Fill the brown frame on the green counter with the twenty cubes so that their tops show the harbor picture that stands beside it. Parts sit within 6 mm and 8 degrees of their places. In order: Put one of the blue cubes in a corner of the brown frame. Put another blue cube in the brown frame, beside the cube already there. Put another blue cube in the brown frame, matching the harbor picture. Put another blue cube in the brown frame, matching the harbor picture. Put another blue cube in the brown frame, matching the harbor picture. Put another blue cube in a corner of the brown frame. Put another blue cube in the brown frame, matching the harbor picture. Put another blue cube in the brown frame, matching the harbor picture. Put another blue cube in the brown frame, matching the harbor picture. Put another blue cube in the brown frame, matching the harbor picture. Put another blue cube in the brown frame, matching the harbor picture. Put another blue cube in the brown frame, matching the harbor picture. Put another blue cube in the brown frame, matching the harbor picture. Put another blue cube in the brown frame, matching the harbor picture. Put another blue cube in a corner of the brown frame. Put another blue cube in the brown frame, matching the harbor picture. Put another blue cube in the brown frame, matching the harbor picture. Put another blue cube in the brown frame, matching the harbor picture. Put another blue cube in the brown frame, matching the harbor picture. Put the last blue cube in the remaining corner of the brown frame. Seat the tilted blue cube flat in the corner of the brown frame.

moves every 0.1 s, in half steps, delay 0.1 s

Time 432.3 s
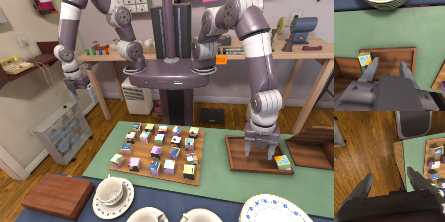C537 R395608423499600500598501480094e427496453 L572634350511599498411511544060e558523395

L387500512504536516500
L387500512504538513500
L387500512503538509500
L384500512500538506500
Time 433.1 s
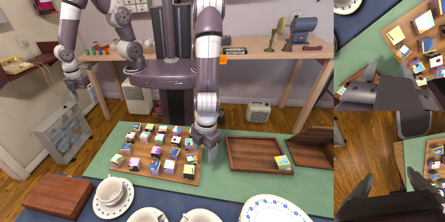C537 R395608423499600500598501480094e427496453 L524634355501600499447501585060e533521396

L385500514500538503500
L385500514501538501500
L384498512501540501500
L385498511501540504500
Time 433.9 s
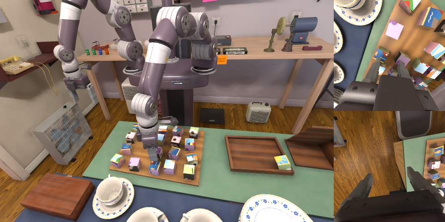C537 R395608423499600500598501480094e427496453 L477634359498600501500499600049e507528400

L388498514503538514500
L395498512501536513500
L402500511501532513500
L415502510500528511500
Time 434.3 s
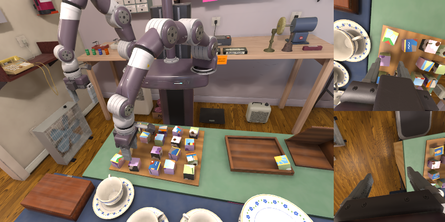C537 R395608423499600500598501480094e427496453 L454634361490599504526499596049e497535401

L431506509500524508500
L449512508500518508500
L469520505500512506500
L486516503
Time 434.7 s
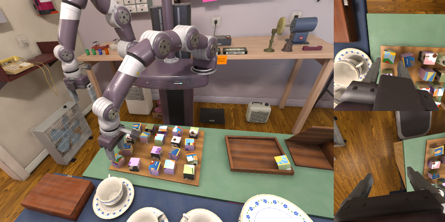C537 R395608423499600500598501480094e427496454 L440636362486599506541500591049e491544402

L496506501500502503500
hold
hold
hold
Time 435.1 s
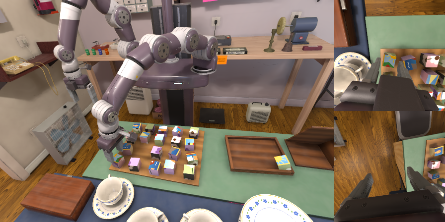C537 R395608423499600500598501480094e427496454 L439638363485599507543501591049e490546402

hold
hold
L504498501
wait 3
L506504500
L509508497
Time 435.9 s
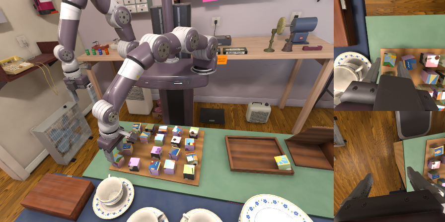C537 R395608423499600500598501480094e427496453 L439638363485599507543501591049e490546402

L506510497
L501512501
L500518503
L499522504
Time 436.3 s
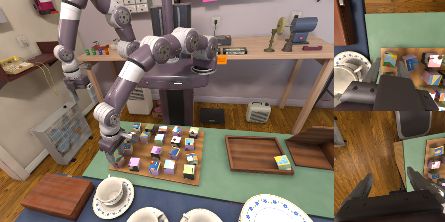C537 R395608423499600500598501480094e427496453 L440640362485599507542500591049e490548401

L499516501
hold
hold
L503496503500500500460
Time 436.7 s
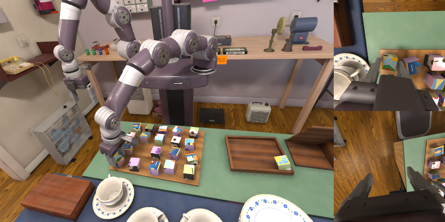C537 R395608423499600500598501480094e427496454 L439643362485599507543500591049e489551401

L503498503500500500460
L501498501500500500460
L501498501500500500490
L501498501500500500490
